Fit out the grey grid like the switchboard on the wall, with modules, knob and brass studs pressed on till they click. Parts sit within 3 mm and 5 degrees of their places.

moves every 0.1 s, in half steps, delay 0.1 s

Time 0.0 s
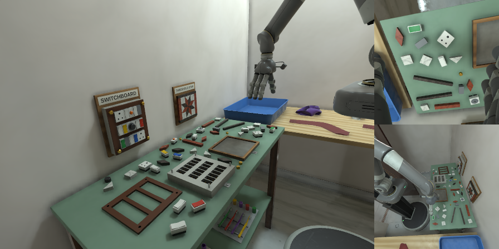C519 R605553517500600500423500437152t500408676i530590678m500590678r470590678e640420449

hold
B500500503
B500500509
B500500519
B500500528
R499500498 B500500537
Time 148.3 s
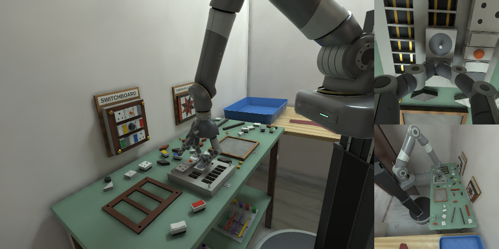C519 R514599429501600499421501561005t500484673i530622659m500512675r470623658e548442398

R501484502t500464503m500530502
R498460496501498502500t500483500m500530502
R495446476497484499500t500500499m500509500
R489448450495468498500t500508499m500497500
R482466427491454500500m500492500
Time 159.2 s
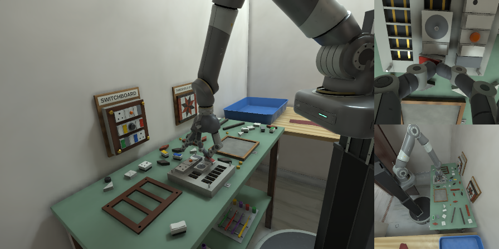C519 R517596434500600500421500561006t500484674i530617664m500514677r470621660e550439402

R502508499i500505495
R501514497i500505496
R501522497t500501500i500504496m500498500
R502526499t500506498i500503498m500490496r500498502
R502530499t500512496i500498501m500482493r500494505
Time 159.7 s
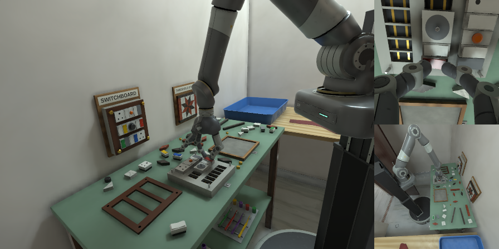C519 R517598434499600500421500561014t500480676i530620661m500517676r470624657e549441403

R501530497t500520492i500495504m500473488r500492507
R503528496t500523489i500492506m500462480r500492507
R503524496t500519492i500492506r500492506
Rt500508497i500492506m500471486r500492506
Rt500502500i500492505m500478491r500493505
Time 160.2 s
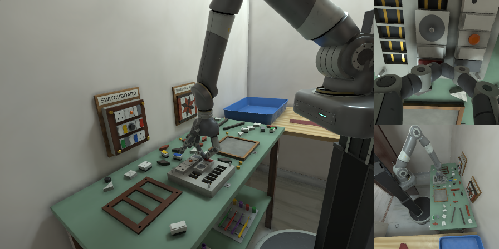C519 R515600435499600501421498561000t500496669i530612668m500513675r470613667e548442404

Rt500498502i500492505m500483494r500493505
Rt500496502i500495503m500486495r500495503
R513510489t500488505i500504498m500496499r500502498
R513498489t500475506i500514490m500512502r500512491
R509478491t500468506i500517487m500522502
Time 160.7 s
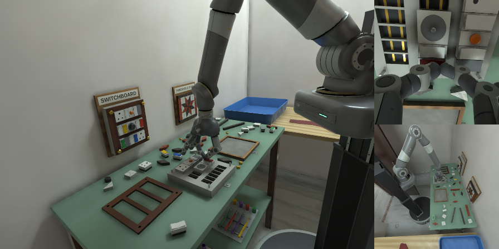C519 R516599434499600500421499561004t500490671i530611668m500517676r470610668e549441403

R500460496500506500500t500469505i500512490m500522502r500513490
R474454502504520505500t500481502i500511491m500515501r500509492
R450462502507536510500t500492501i500508493m500506501
R428478502510548515500t500498500i500505496m500501500r500503497
R419490504509554518500i500504496
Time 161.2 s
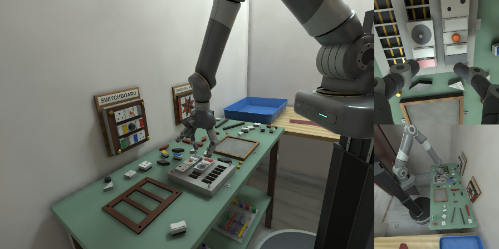C519 R507589434493600506439491579053t500461676i530622659m500537678r470624657e552438393

R417496503506558522500i500503497
R415500504505560524500i500502498
R415502504504558527500
R414502502504556527500
R417500503501556529500
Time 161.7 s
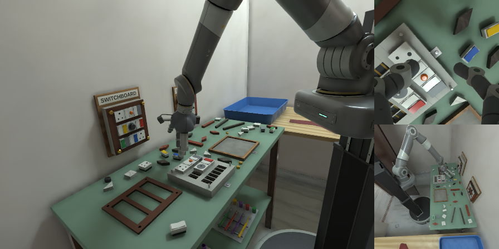C519 R483589436478596518494480598053t500461676i530625657m500537678r470624657e546448379

R417500503500556531500
R416502506498556532500
R417506503496552533500
R426510503495546531500
R439514503496538529500
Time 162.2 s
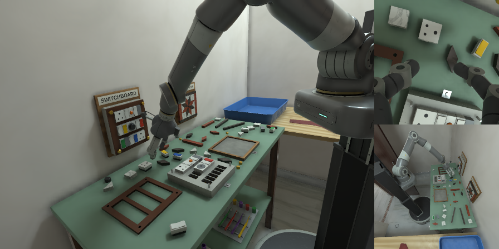C519 R460590437464588530547489588053t500461676i530625657m500537678r470624657e541463367

R457526503497526521500
R473534504497514513500e481534503
R484530508e486524507
R492518506e490512512
R497508504e495502509
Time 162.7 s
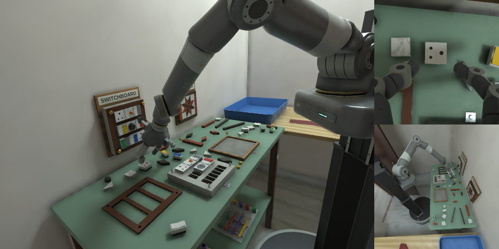C519 R452597438459585534559497581053t500461676i530625657m500537678r470624657e537472366

Re498498505
hold
hold
R496504502
R493512504
R487524509
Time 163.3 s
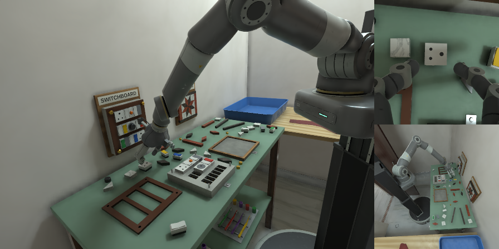C519 R452597438459585534559497581053t500461676i530625657m500537678r470624657e536473367

R480532514
R479538517
R481536516
R486526512
R492516506
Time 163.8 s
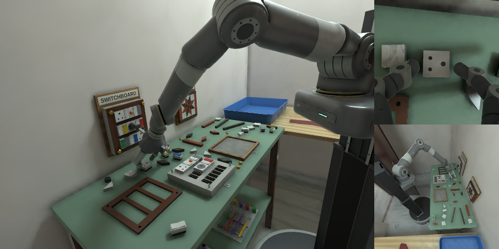C519 R447607442459585534559496581053t500461676i530625657m500537678r470624657e531483371

hold
R500502500
hold
hold
Rt500508500m500492500
R501500502t500502500i500499501m500497500
